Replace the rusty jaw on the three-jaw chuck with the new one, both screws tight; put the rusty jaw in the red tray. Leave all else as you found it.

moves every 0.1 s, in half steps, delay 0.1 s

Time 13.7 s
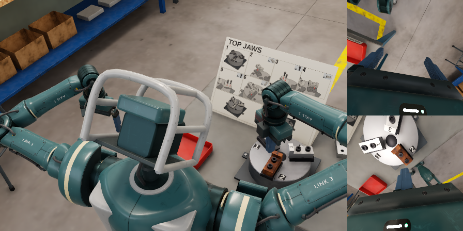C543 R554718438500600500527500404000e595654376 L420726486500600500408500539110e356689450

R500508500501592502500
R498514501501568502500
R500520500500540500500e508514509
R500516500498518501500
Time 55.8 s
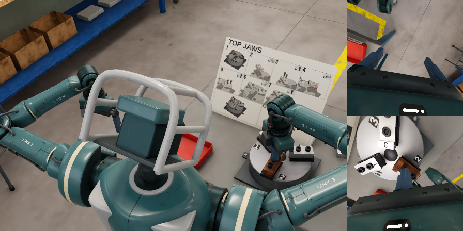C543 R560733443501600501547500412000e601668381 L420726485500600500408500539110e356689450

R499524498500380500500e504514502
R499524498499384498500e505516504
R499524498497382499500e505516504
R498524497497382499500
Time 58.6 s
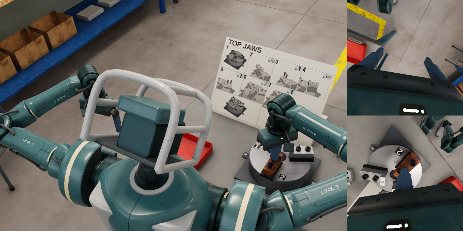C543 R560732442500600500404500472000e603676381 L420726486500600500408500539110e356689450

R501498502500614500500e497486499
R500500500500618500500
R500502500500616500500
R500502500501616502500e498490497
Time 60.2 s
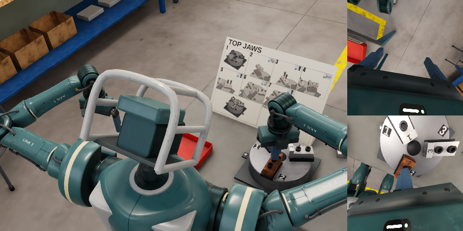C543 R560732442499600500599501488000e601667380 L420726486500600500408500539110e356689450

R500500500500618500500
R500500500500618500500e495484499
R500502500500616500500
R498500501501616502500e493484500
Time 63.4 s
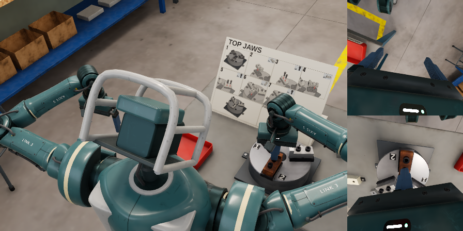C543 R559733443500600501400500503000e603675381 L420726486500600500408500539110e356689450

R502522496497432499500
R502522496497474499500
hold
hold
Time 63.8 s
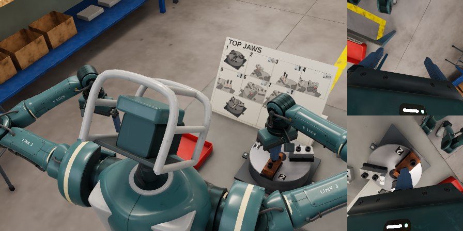C543 R559733443501600501407501462000e603675382 L420726485500600500408500539110e356689450

R501506497
R501492497498508501500
R501490497498546501500
R502494499500588500500e497490499
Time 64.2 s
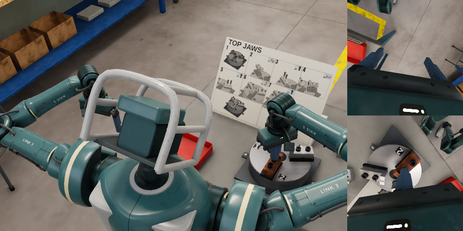C543 R560732443500600500405500470000e603675381 L420726486500600500408500539110e356689450

R500500500500608500500
R500500500500612500500
R500500500501614502500e498490497
R500500500501612502500
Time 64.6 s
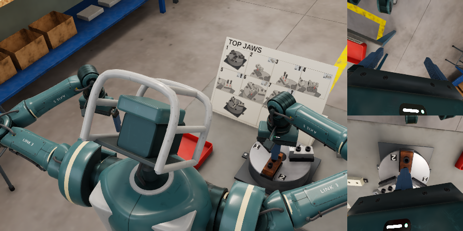C543 R560731442500600499412501548000e602673381 L420726486500600500408500539110e356689450

R500500500500612500500
R500502500500610500500e496488500
R500502500500612500500
R500500500501612502500
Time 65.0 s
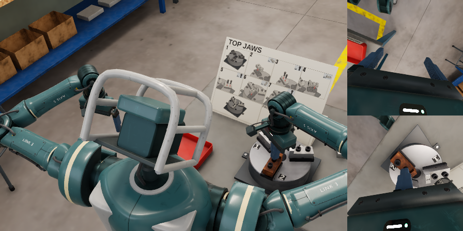C543 R560731442500600500479500598000e601671381 L420726486500600500408500539110e356689450

R500500500501612502500e496488498
R500502500500614500500
R500502500500612500500
R500502500501612502500e496488498
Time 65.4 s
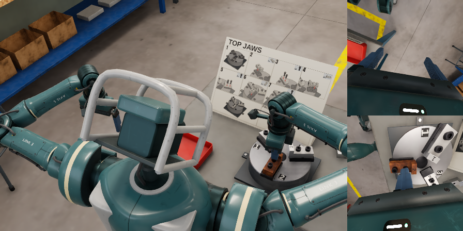C543 R560732442500600500560500580000e601669380 L420726486500600500408500539110e356689450

R500500500501614502500
R500500500500614500500
R500502500500610500500e494488501
R501500502500610500500
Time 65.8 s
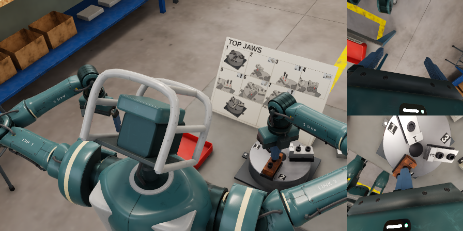C543 R560732442500600500600500506000e600666380 L420726486500600500408500539110e356689450

R500500500501612502500
R500500500501612502500e493484500
R500500500500612500500
R500500500500612500500
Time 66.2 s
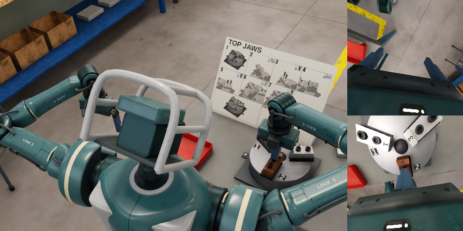C543 R560732442500600501570500428000e599663380 L420726486500600500408500539110e356689450

R500502500499610503500e501504502
R500502500499612503500
R500500500500612500500
R500502500500600500500
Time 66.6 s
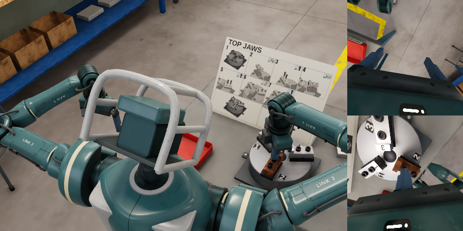C543 R560732442500600500491500400000e598662380 L420726486500600500408500539110e356689450

R500514500500548500500
R500526500500488500500
R500524500500434500500e503512505
R500524500497400499500e505514504
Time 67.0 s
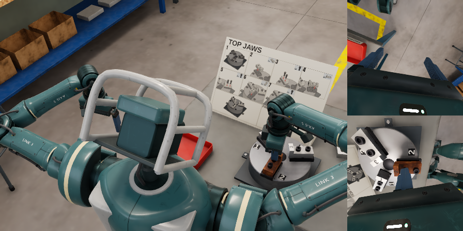C543 R560733442501600501472501404000e599663380 L420726485500600500408500539110e356689450

R500524500497386499500e508520505
R499524498497382499500e508522505
R499524498497382499500e508522505
R499524498498384501500e507520503
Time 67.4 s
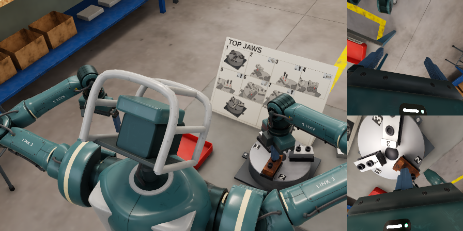C543 R560733443501600501554500416000e600665381 L420726485500600500408500539110e356689450

R499524498498384501500e507520503
R498524497498384501500e507520503
R498524497497382499500e507520503
R498524497497382499500e507518503
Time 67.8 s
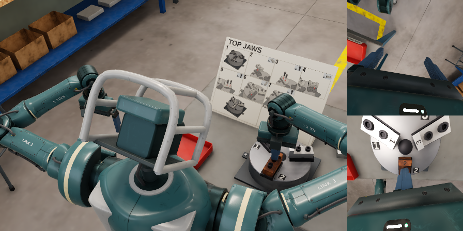C543 R560733443500600501599500487000e601668381 L420726486500600500408500539110e356689450

R498524497498384501500e505518501
R500524496498384501500e505518501
R500524496497382499500e505518504
R500524496496384500500e505518504
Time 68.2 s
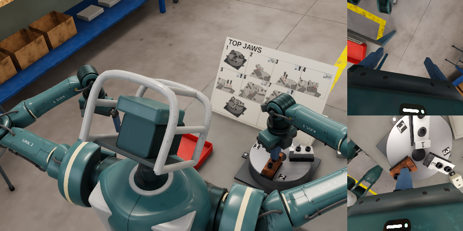C543 R560732443501600501573499568000e601670381 L420726486500600500408500539110e356689450

R500524496496384500500e505518501
R500524496498384501500e506518499
R501524495498384501500e504518502
R501524495497384499500e503518505
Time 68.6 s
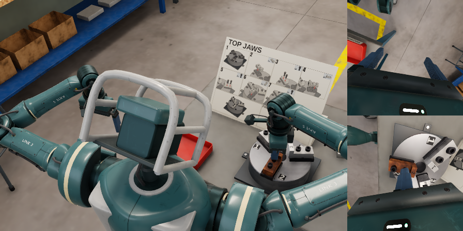C543 R559732443500600502495498600000e602672381 L420726485500600500408500539110e356689450

R501524495496382498500e503516505
R502524496496382498500e503514505
R502524496496384500500e501514506
R502524496496384500500e504516502
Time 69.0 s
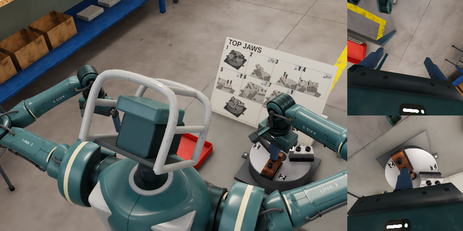C543 R559732443500600501420500560000e602674381 L420726485500600500408500539110e356689450

R502524496497382499500e504518502
R502524496497388499500e504514500
R502524496497430499500
R503524498497474499500
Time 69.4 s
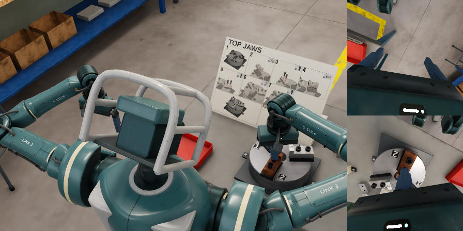C543 R559732443500600501401500484000e603675381 L420726485500600500408500539110e356689450

hold
hold
R501502497498516501500
R499486498497538502540
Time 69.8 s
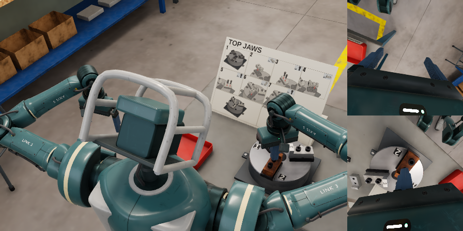C543 R559732443500600500402500481000e603675381 L420726485500600500408500539110e356689450

R496482498498562501540
R497492495500580500540
R500506496500586500539e500492493
R500514496501578502500
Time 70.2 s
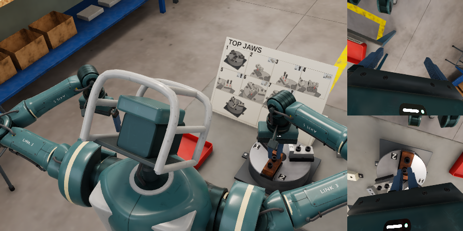C543 R559730442500600499405500531023e602674381 L420726486500600500408500539110e356689450

R498528497500548500500
R500544500
R500542500500502500500
R500528500500500500460
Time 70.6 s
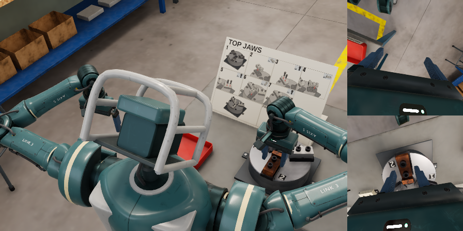C543 R559737441499600499418500557048e603676381 L420726486500600500408500539110e356689450

R500514500500500500460
R500504500500500500460
R500500500500500500462
hold
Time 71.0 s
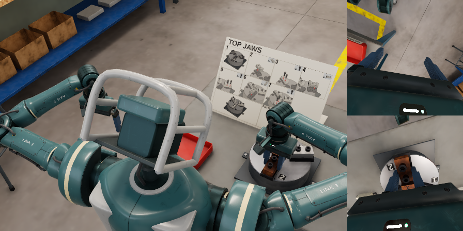C543 R559740441499600499418500557032e603677382 L420726486500600500408500539110e356689450

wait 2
R500494500
R500488500
R500484500
R500486500
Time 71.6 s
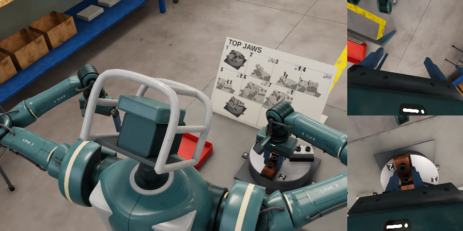C543 R559739441499600499418500558032e603676381 L420726486500600500408500539110e356689450

R501488502
hold
R500496500
hold
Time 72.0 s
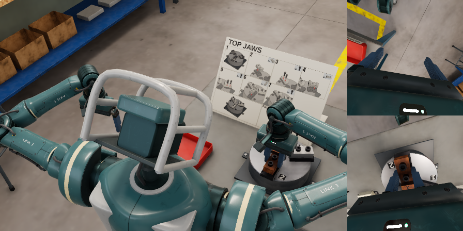C543 R559737441499600499418500557032e603676381 L420726486500600500408500539110e356689450

hold
hold
R499498498
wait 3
R498472501502500499500e496484498
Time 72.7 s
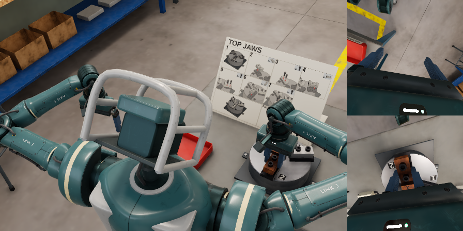C543 R559737441499600499418500557032e603676381 L420726486500600500408500539110e356689450

R491446505e494476501
R465442519e486468527
R439456535e474462558
R420474546e464462576
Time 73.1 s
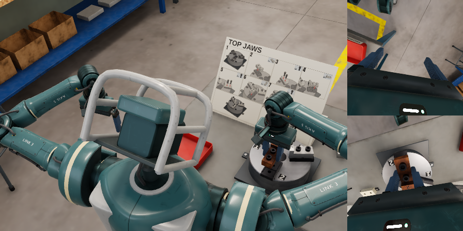C543 R554728444500600500418500558032e599669388 L420726486500600500408500539110e356689450

R412490548503498501500e455472584
R411496549e450480584
R410498552501500502500e443482584
R412498551e438486579
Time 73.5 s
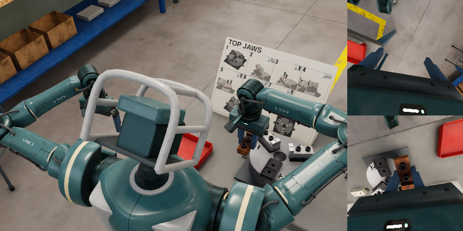C543 R535726455500600500418500557032e588664407 L420726486500600500408500539110e356689450

R411498549e433490575
R412498548e431494568
R412498548e426498563
R411500549e421502559
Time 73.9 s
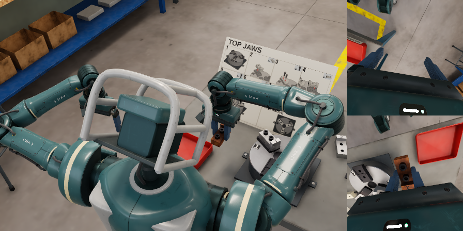C543 R516726466500600500418500557032e572663422 L420726486500600500408500539110e356689450

R413508550e419506556
R422530545e425518550
R434552538e435532544
R447564532e446536535
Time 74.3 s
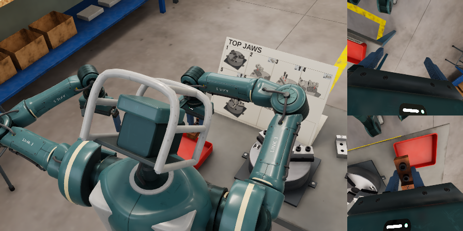C543 R497731476500600500418500557032e556667434 L420726486500600500408500539110e356689450

R463564524
R481552514
R492534507
R499516503
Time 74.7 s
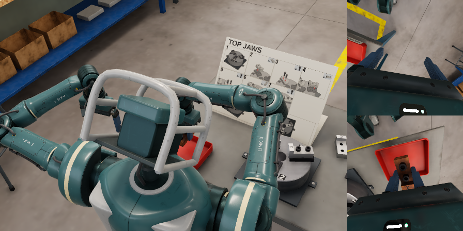C543 R490744481500600500418500557032e549673438 L420726486500600500408500539110e356689450

R500504500
hold
hold
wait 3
R494514494
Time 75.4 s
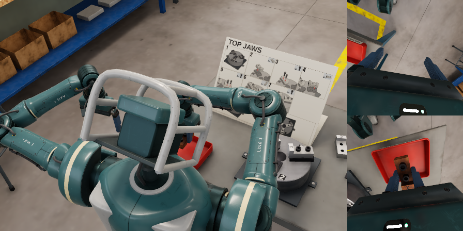C543 R490746481500600501418500557032e549674438 L420726486500600500408500539110e356689450

R488534488499500498500
R490546487
R493546492
R498534497
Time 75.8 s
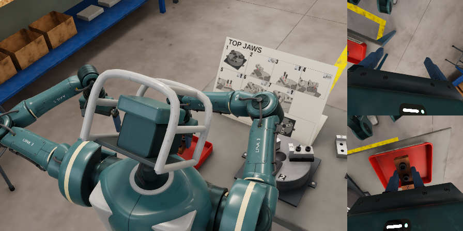C543 R488754479501600500418501557032e548678440 L420726486500600500408500539110e356689450

R500522500
R500514500
R499514498500500500514
R500508500
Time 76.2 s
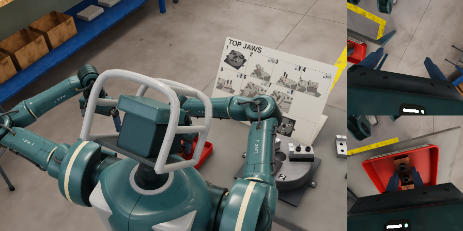C543 R488759479500600500418500557032e547681440 L420726486500600500408500539110e356689450

hold
hold
hold
hold
R506476499498502501500
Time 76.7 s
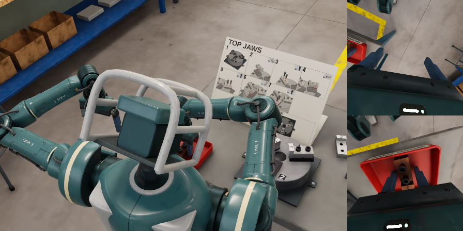C543 R488760479500600500418500557046e547681440 L420726486500600500408500539110e356689450

R514448496499504503500
R531426493501506502500
R548416490500510500500e543446471
R559414485498518501500e551444464
